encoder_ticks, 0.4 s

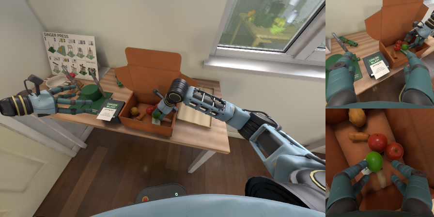R joints 50 33 -59 108 52 -84 106, 490 -56 73, 28 25 -93, 71 -71 3, 50, tips 19 -33 131, 19 33 131, -19 33 131, -19 -33 131. L joints -17 70 25 121 105 -51 58, 485 270 236, 58 -64 -50, -74 -67 0, 112, tips 19 66 131, 19 -66 131, -19 -66 131, -19 66 131. Torso joints 672. Base. Camera 128 -10 566, 61 -9 -78, -15 -99 0
2618,2420,1371,3277,2641,1092,3257,50,19,-33,131,19,33,131,-19,33,131,-19,-33,131,1853,2850,2328,3428,3245,1466,2706,112,19,66,131,19,-66,131,-19,-66,131,-19,66,131,672,0,0,2048

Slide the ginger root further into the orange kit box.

2685,2368,1328,3167,2729,980,3089,50,19,-33,131,19,33,131,-19,33,131,-19,-34,131,1853,2850,2328,3428,3246,1466,2706,112,19,66,131,19,-66,131,-19,-66,131,-19,66,131,672,0,0,2048
